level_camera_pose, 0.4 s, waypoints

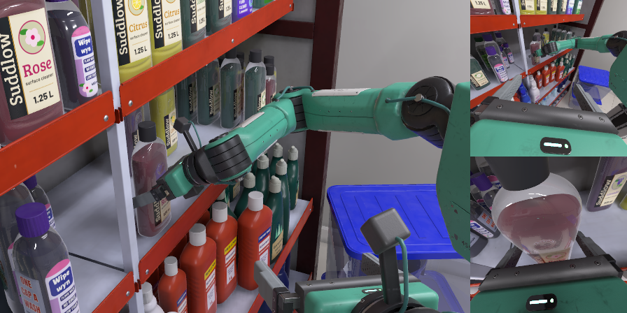R -174 554 910, -78 53 33, 38 0 92, 110. L 86 349 413, -26 29 92, 97 10 24, 110. Camera 1713, 0 47 88, 100 0 0
R456639478422553533538500592110 L522587353474529592597510524110

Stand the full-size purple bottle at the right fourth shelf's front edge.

R472636470427561531539499592110
